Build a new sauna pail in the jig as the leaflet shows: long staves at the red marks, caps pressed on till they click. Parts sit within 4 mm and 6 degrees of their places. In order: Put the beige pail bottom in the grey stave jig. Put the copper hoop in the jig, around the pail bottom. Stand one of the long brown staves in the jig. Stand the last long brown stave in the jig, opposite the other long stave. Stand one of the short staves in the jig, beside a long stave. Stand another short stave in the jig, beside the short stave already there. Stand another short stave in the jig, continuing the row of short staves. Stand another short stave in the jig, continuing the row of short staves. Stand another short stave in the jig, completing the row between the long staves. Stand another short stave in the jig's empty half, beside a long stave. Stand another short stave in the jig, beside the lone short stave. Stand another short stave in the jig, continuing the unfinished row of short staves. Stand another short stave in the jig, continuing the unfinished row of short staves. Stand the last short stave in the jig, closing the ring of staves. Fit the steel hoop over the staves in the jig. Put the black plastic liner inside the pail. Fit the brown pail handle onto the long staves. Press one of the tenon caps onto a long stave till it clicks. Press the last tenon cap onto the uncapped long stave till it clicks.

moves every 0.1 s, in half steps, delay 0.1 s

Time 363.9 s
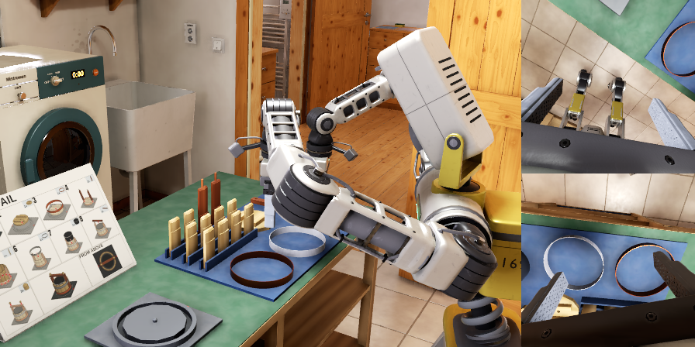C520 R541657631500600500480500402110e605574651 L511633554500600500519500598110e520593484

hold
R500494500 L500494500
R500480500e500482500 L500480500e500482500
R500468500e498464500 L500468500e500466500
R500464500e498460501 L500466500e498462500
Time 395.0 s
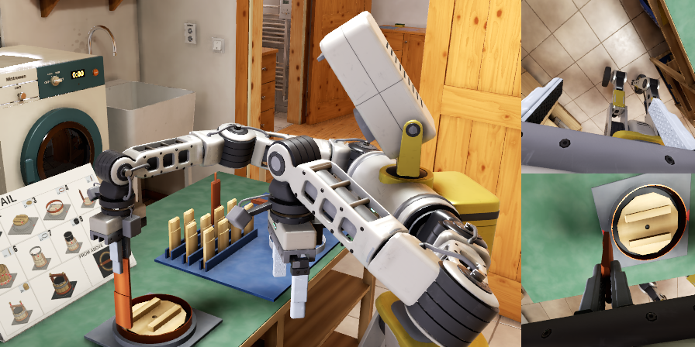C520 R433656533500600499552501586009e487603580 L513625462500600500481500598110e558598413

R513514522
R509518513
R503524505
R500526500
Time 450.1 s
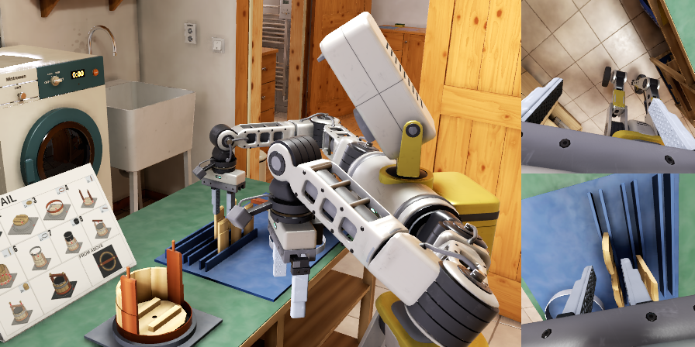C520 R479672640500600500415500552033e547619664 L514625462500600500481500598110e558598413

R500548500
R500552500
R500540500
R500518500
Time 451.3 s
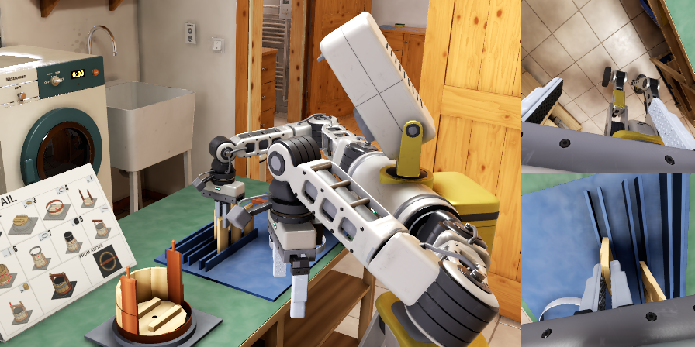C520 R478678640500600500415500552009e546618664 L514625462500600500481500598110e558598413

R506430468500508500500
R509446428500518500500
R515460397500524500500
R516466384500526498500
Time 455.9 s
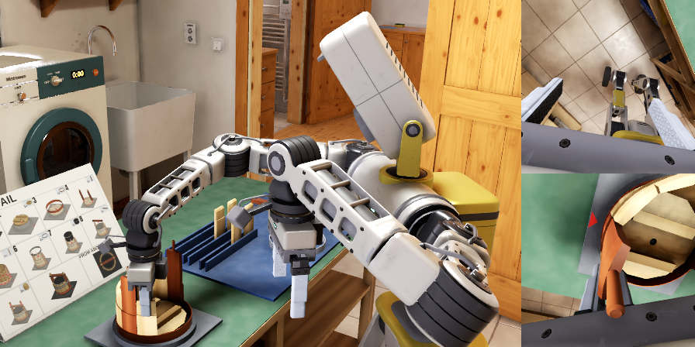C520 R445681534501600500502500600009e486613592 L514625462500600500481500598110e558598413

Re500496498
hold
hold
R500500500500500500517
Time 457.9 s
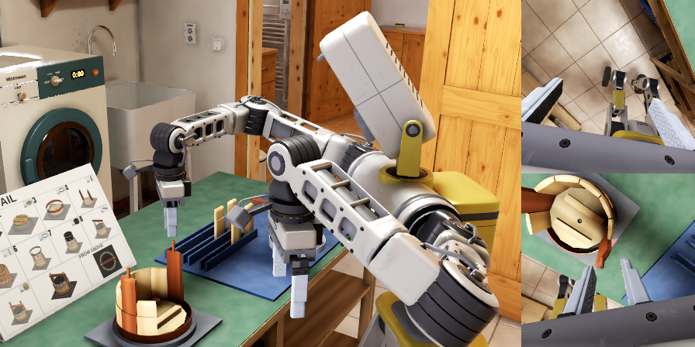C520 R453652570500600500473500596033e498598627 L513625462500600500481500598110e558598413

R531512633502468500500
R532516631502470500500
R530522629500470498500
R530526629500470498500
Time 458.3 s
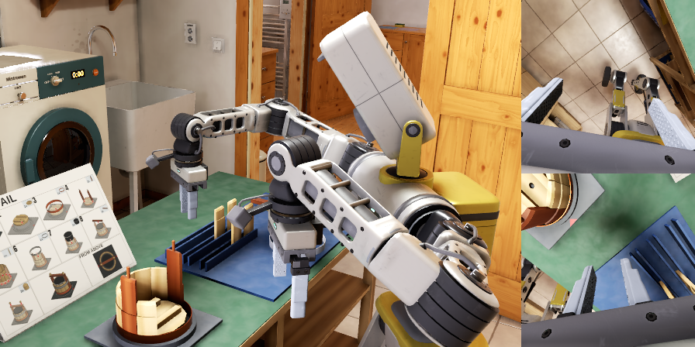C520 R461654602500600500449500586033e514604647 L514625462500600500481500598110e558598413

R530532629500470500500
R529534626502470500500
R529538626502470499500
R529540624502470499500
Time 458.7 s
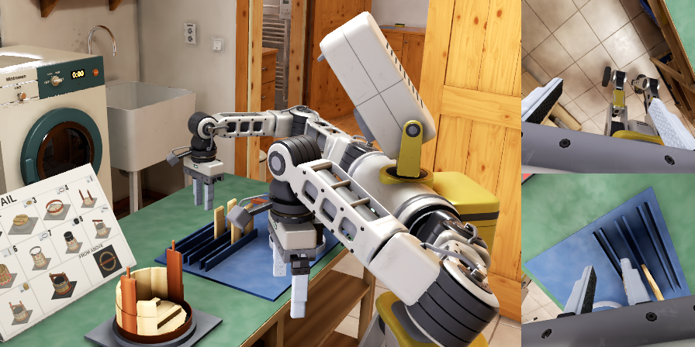C520 R467661630500600500431500572033e531612659 L514625462500600500481500598110e558598413

R528538622500470500500
R526536613500472500500
R521528590502478500500
R514520559502484500500
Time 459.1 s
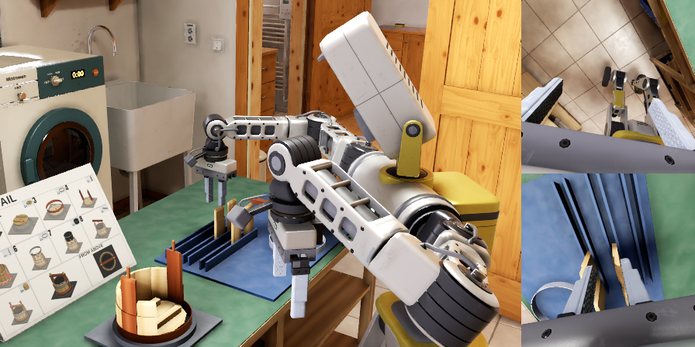C520 R473669653500600499418500558033e544617663 L514625462500600500481500598110e558598413

R506508528
R502502509
hold
hold
hold
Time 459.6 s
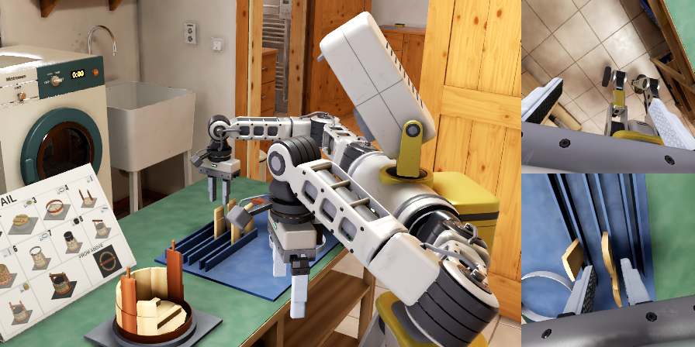C520 R475671661500600500414500552033e547618664 L514625462500600500481500598110e558598413

hold
hold
R500500498
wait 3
R500522500
R502544500
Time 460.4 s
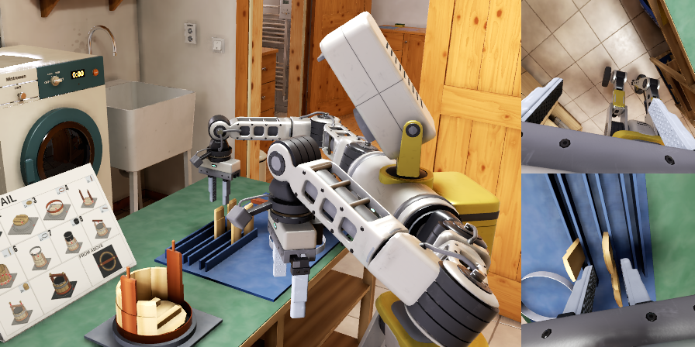C520 R475672661500600500415500552033e547618664 L514625462500600500481500598110e558598413

R500554500
R500550500
R500530500
R500510500500498500467
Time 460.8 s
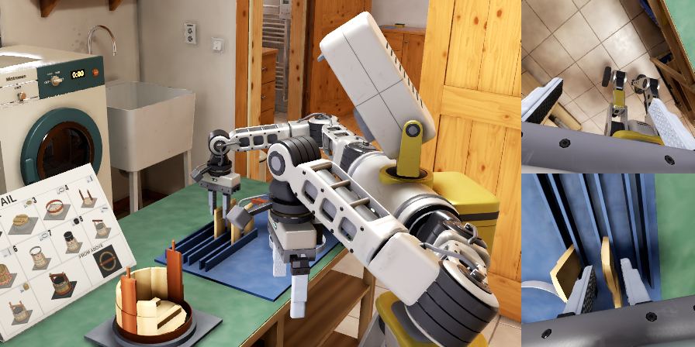C520 R475682661500600500415500552033e546618664 L514625462500600500481500598110e558598413

hold
hold
hold
R500496500
R500476500
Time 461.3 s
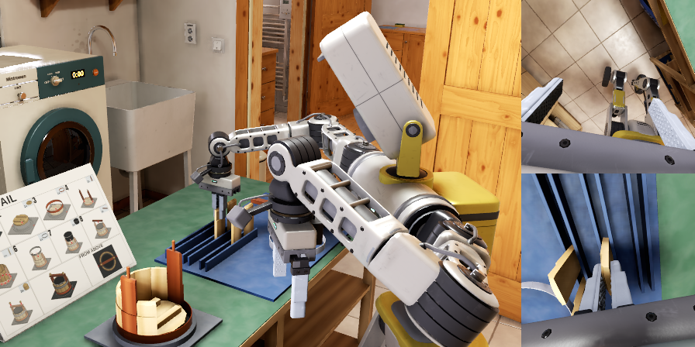C520 R475683661500600500414500551009e546618664 L514625462500600500481500598110e558598413

R500454500
R499434494500502500500
R500426482
R504438441500506500500
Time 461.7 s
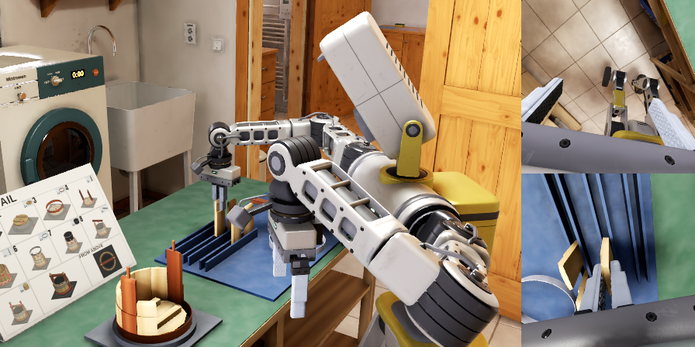C520 R475674661500600500414500552009e547618664 L514625462500600500481500598110e558598413

R506458401498512500500
R505470378500514500500
R507472370500514500500
R507472370498514500500
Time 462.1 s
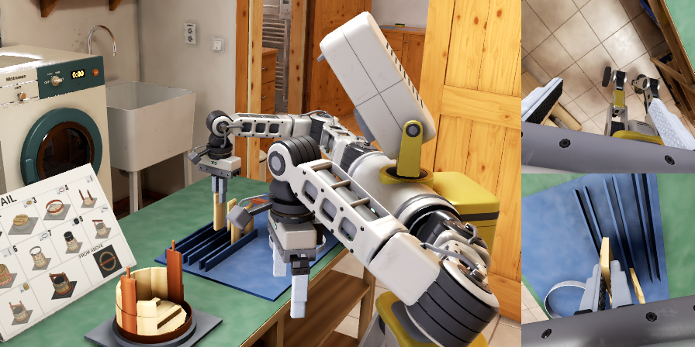C520 R476663642500600501418499558009e544617663 L514625462500600500481500598110e558598413

R505474369498516500500e441472481 Le500502500
R499480368499516498500
R494482365498516500500
R491492366498516500500
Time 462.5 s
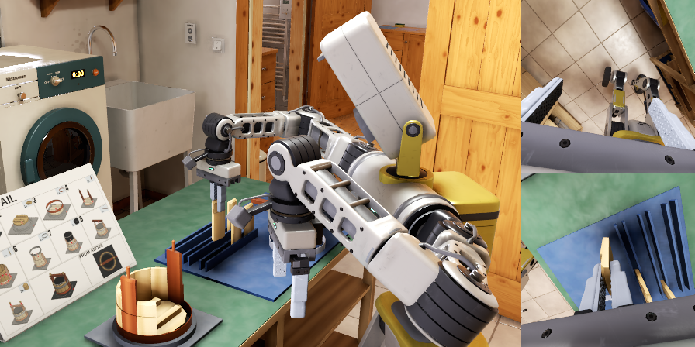C520 R477658618500600500424499565009e532611659 L514625462500600500481500598110e558598413

R485498369498516500500
R478504369498514500500e407464424
R474510370500514500500e410468412
R467516373500516502500e416478404
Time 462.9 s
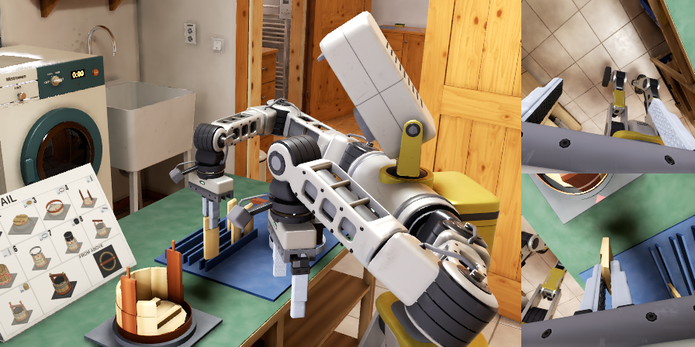C520 R474657586501600500433500575009e512604646 L514625462500600500481500598110e558598413

R463522374498516501500e424490397
R460528375498514500500e432500391
R458530377498514501500e442506385
R457528380498514501500e454512386
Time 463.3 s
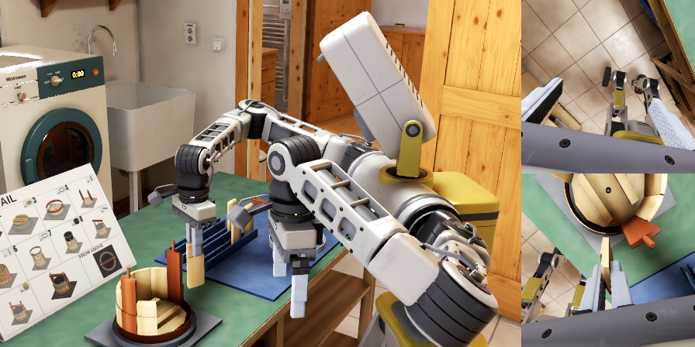C520 R467660562501600500441500581009e495601624 L514625462500600500481500598110e558598413

R461526390500514502500e465516389
R470522412500512502500e479514410
R478516439498508501500e490510440
R486508472
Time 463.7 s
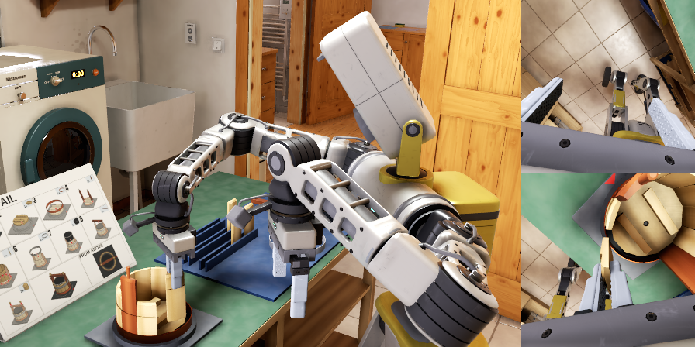C520 R459667535501600501451500587009e487603600 L513625462500600500481500598110e558598413

R496502493
hold
hold
R488504516
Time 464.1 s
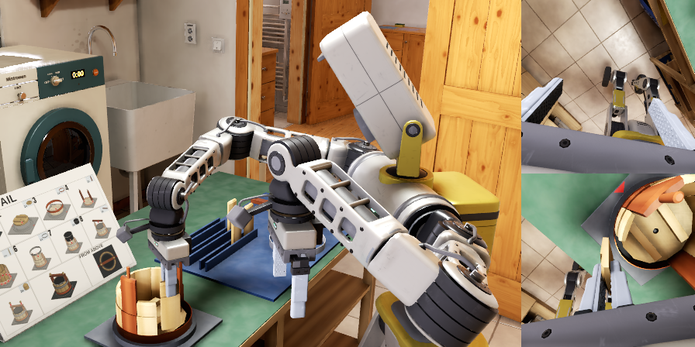C520 R457668531500600500452500588009e487604597 L514625462500600500481500598110e558598413

R478508530
R483514527
R492518515
R497524505
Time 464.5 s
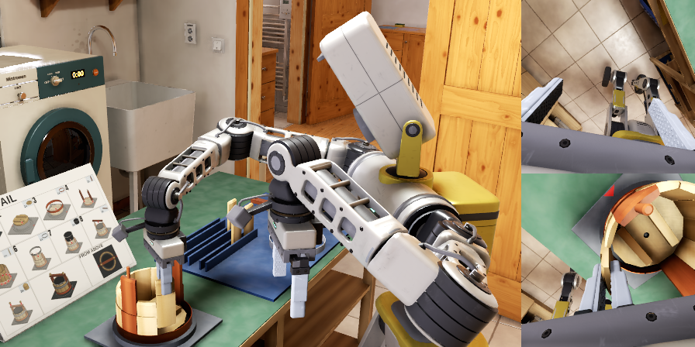C520 R454670536500600499452501588009e487605600 L513625462500600500481500598110e558598413

R498526501
R500520498
R503514497
R503514497
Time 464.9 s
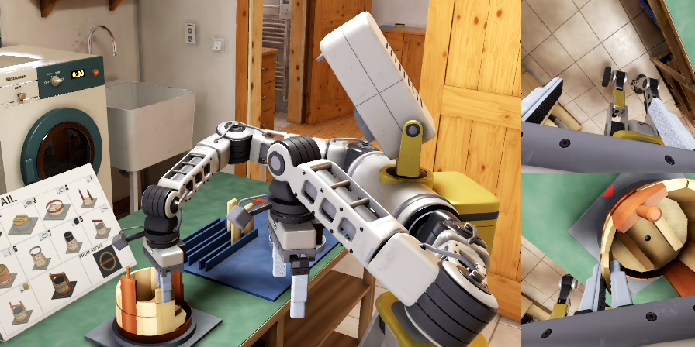C520 R454675536500600500452501588009e487607600 L513625462500600500481500598110e558598413

R500520498
R500526500
R500528502
R500522502
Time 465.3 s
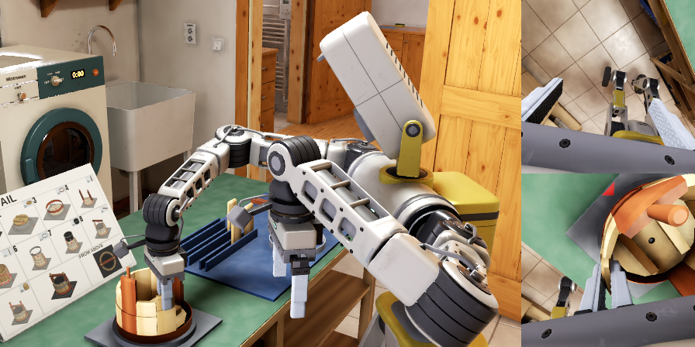C520 R454679536500600500452500588009e486610599 L514625462500600500481500598110e558598413

R500514500
R500508500
hold
hold
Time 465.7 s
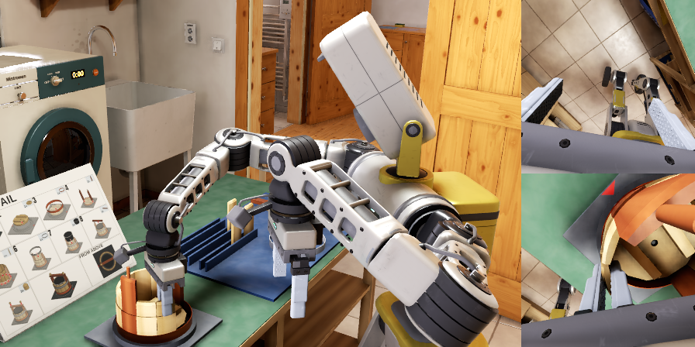C520 R454682536500600500452501588009e486611599 L514625462500600500481500598110e558598413

R500500500500502500517
hold
hold
hold
R500496500
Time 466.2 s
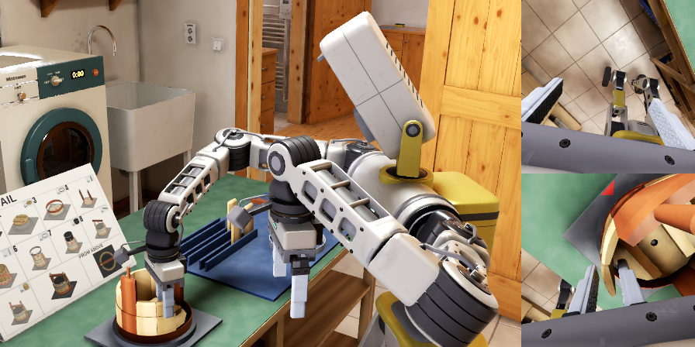C520 R454682536500600500453501588026e486611599 L514625462500600500481500598110e558598413

R500480500
R501460502
R513446515500496500500
R529440534500494500503
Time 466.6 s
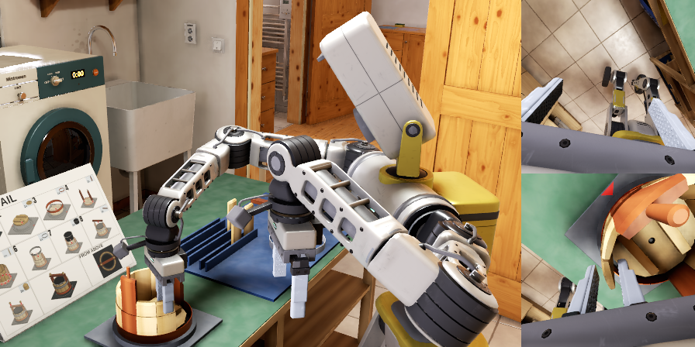C520 R454679536500600500453500588026e486609600 L513625462500600500481500598110e558598413

R551450562500492500500
R568462584500488500500
R578468595500486500500
R580470596500486498503e553482603
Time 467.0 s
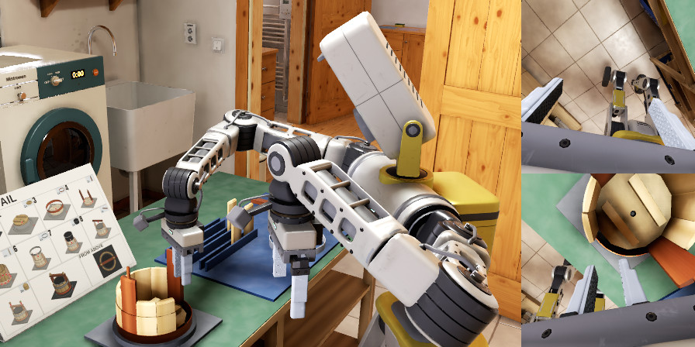C520 R464667549500600499447500585029e491603615 L514625462500600500481500598110e558598413

R578470595502486499500
R573474598502486499500
R565480604500484498500
R557484613500484498500
